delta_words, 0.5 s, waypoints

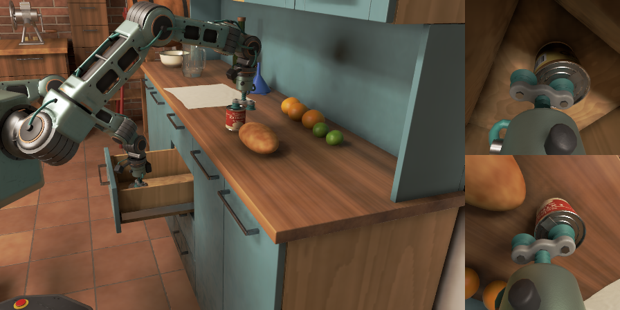R 41 372 1255, -3 100 0, -97 -3 26, 0. L -339 747 1413, 5 100 5, -61 -1 79, 0. Camera 1319, 1 39 92, 100 -2 0

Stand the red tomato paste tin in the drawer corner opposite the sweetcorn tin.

R left 87 up 24 away 22 ccw 7 tipright 1 L left 22 up 15 away 40 tipnear 2 ccw 12 tipright 1
